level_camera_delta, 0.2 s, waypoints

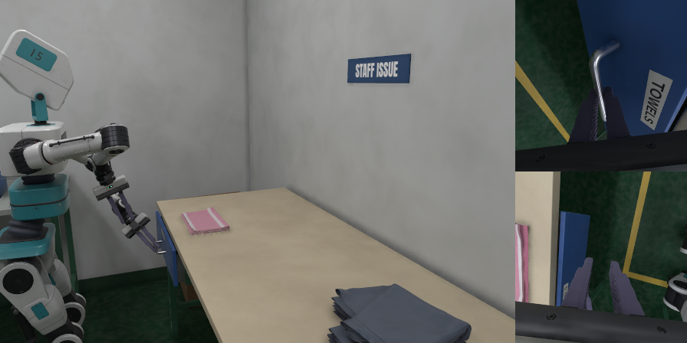R -535 540 1633, 32 94 11, -88 34 -32, 28. L -489 766 1873, 67 70 -25, 74 -61 27, 12. Base. Camera 1441, 0 21 98, 100 2 0

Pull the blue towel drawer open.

R500500500 L493500498499501501497 B500500500
